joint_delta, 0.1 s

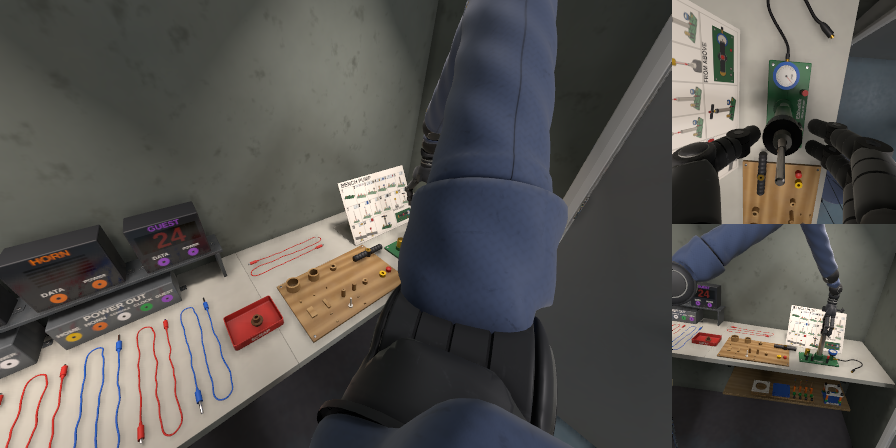R joints -11 134 -67 91 -8 41 -59, 283 -1029 202, 0 -1 -100, -94 35 -1, 60, tips 0 -42 177, 15 40 178, -15 40 178. Torso joints 655. Base. Head -57 33. Camera 100 -85 700, 45 -70 -55, -84 -54 0

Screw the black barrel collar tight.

R455513479500586504292501t500500500i500500500m500500500 B500500500
